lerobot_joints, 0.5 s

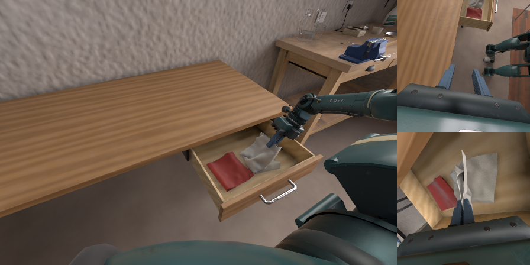R joints 82 80 -118 67 -45 61 -16, 386 -532 781, 13 43 -89, -27 -85 -45, 3. L joints 101 62 -85 96 -57 82 -58, 464 223 1086, 4 -56 -83, -99 7 -9, 41. Torso joints 370. Base. Head -29 43. Camera 102 -40 1303, 64 -35 -68, -48 -88 0
{"right_j1.pos": 82.0, "right_j2.pos": 79.8, "right_j3.pos": -117.6, "right_j4.pos": 67.2, "right_j5.pos": -44.7, "right_j6.pos": 60.7, "right_j7.pos": -15.7, "right_grip.pos": 3, "left_j1.pos": 101.5, "left_j2.pos": 61.8, "left_j3.pos": -84.5, "left_j4.pos": 96.3, "left_j5.pos": -56.6, "left_j6.pos": 82.4, "left_j7.pos": -58.5, "left_grip.pos": 37, "t1.pos": 369.6, "forward.pos": 0.0, "left.pos": 0.0, "turn_left.pos": 0.0, "pan.pos": -28.7, "tilt.pos": 43.0}

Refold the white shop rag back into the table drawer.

{"right_j1.pos": 76.2, "right_j2.pos": 77.2, "right_j3.pos": -116.9, "right_j4.pos": 59.1, "right_j5.pos": -35.1, "right_j6.pos": 62.5, "right_j7.pos": -24.8, "right_grip.pos": 4, "left_j1.pos": 101.5, "left_j2.pos": 61.8, "left_j3.pos": -84.5, "left_j4.pos": 96.3, "left_j5.pos": -56.6, "left_j6.pos": 82.4, "left_j7.pos": -58.5, "left_grip.pos": 37, "t1.pos": 369.6, "forward.pos": 0.0, "left.pos": 0.2, "turn_left.pos": 0.0, "pan.pos": -28.5, "tilt.pos": 42.9}
